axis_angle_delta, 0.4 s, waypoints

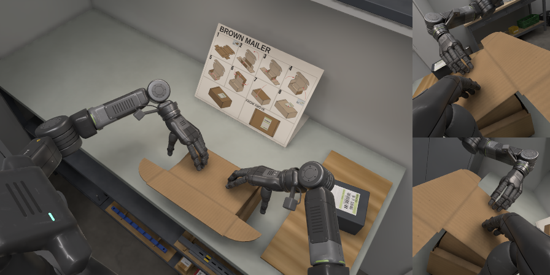R 468 -151 963, -25 23 -94, 10 97 21, 96, tips 15 -12 123, 21 108 123, 4 110 125, -12 107 121, -28 104 102. L 485 73 964, -28 -18 -94, 7 98 -21, 96, tips 15 12 123, 21 -108 123, 4 -108 125, -13 -107 122, -28 -101 104. Base. Camera 15 -280 1832, 53 31 -79, 51 -86 1

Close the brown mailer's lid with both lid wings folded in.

right position: 0.2 -0.2 -0.9; rotation: -0.56 -0.63 0.54 17.9; thumb: 0.0 0.0 0.0; index: 0.0 -0.2 0.1; middle: 0.0 -0.5 0.1; ring: 0.0 -0.1 0.0; little: 0.0 0.0 0.0
left position: -1.8 1.2 0.2; rotation: 0.34 -0.72 -0.61 23.0; thumb: 0.0 0.1 0.0; index: 0.0 0.2 0.1; middle: 0.1 0.1 0.0; ring: 0.0 0.0 0.0; little: -0.1 -0.3 -0.2
base: 0.0 0.0 0.0
